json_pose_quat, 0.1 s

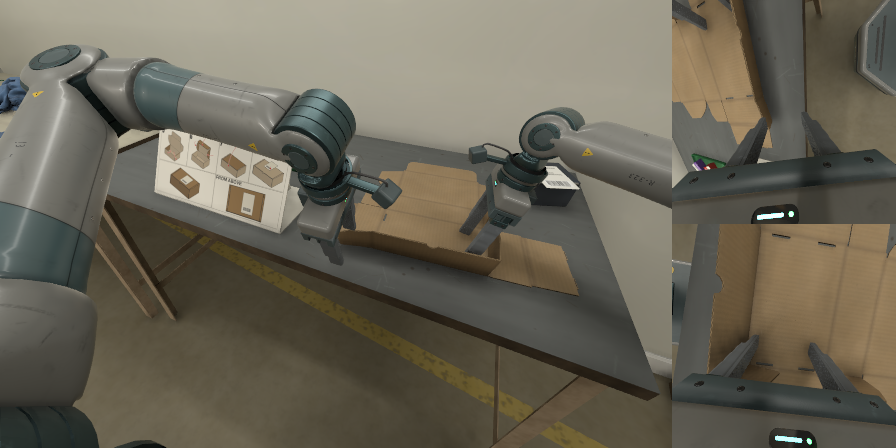R 654 -78 17, 0 21 -98, 100 0 0, 92. L 501 153 82, 38 0 -93, -93 1 -38, 64. Base. Head 20 39. Camera 134 30 438, 73 27 -63, 35 -94 0
{"right": {"position": [0.654, -0.078, 0.017], "rotation": [0.075, -0.701, -0.705, -0.076], "gripper": 0.092}, "left": {"position": [0.501, 0.153, 0.082], "rotation": [0.136, -0.690, 0.697, -0.136], "gripper": 0.064}, "base": [0.000, 0.000, 0.000], "head": [0.357, 0.681]}

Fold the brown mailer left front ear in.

{"right": {"position": [0.654, -0.078, 0.004], "rotation": [0.075, -0.702, -0.704, -0.076]}, "left": {"position": [0.513, 0.156, 0.033], "rotation": [0.135, -0.697, 0.692, -0.134]}}
